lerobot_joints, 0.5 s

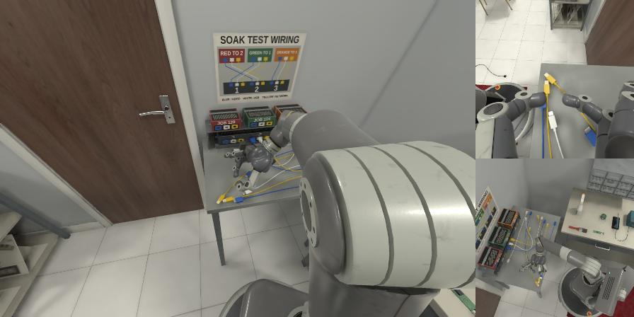R joints -75 13 -63 110 18 103 -64, 412 317 91, -33 55 -76, 88 48 -4, 26, tips 0 -26 158, 30 123 159, 0 23 160, -30 125 157. Torso joints 500. Base. Head 17 41. Camera 37 207 558, 71 20 -67, 28 -96 1
{"j1.pos": -74.8, "j2.pos": 13.4, "j3.pos": -63.5, "j4.pos": 109.7, "j5.pos": 18.2, "j6.pos": 102.6, "j7.pos": -63.9, "grip.pos": 17, "thumb_x.pos": 0.0, "thumb_y.pos": -26.1, "thumb_z.pos": 157.9, "index_x.pos": 30.3, "index_y.pos": 122.8, "index_z.pos": 158.7, "middle_x.pos": 0.0, "middle_y.pos": 23.1, "middle_z.pos": 160.1, "ring_x.pos": -30.3, "ring_y.pos": 124.6, "ring_z.pos": 157.0, "t1.pos": 500.4, "forward.pos": 0.0, "left.pos": 0.0, "turn_left.pos": 0.0, "pan.pos": 16.5, "tilt.pos": 41.3}

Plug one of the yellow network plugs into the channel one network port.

{"j1.pos": -59.2, "j2.pos": 26.2, "j3.pos": -57.4, "j4.pos": 100.5, "j5.pos": 19.5, "j6.pos": 112.7, "j7.pos": -76.1, "grip.pos": 17, "thumb_x.pos": 0.0, "thumb_y.pos": -25.6, "thumb_z.pos": 157.5, "index_x.pos": 30.3, "index_y.pos": 125.3, "index_z.pos": 156.3, "middle_x.pos": 0.0, "middle_y.pos": 22.9, "middle_z.pos": 160.0, "ring_x.pos": -30.3, "ring_y.pos": 125.4, "ring_z.pos": 156.9, "t1.pos": 500.4, "forward.pos": 0.3, "left.pos": 0.0, "turn_left.pos": 0.0, "pan.pos": 16.5, "tilt.pos": 41.3}
